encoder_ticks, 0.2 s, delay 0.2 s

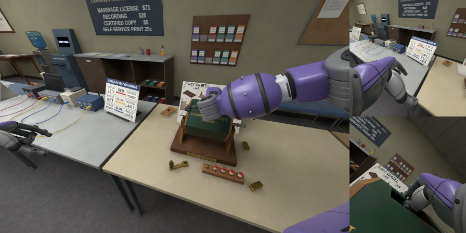R joints -42 136 44 106 -160 82 -64, 635 -333 1062, 49 -43 -76, 65 -40 65, 0, tips 15 38 123, 24 51 125, 6 52 124, -10 43 55. L joints 46 42 14 116 58 -90 45, 512 301 1073, 19 -56 -81, -95 -31 -1, 47, tips 15 -4 124, 15 -89 125, 6 -43 74, -10 -40 66. Torso joints 446. Base. Head -15 35. Camera 166 -23 1348, 79 -21 -58, -25 -97 0
1575,3590,2550,3252,232,2980,1315,0,15,38,123,24,51,125,6,52,124,-10,43,55,2575,2525,2209,3368,2713,1026,2556,47,15,-4,124,15,-89,125,6,-43,74,-10,-40,66,446,0,0,2048,1882,2447

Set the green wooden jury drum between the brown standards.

1565,3598,2543,3250,229,2985,1319,0,20,75,101,16,25,110,5,35,113,-10,43,56,2573,2525,2211,3369,2713,1026,2556,47,15,-4,124,15,-89,125,6,-44,74,-10,-40,66,446,0,0,2048,1882,2447
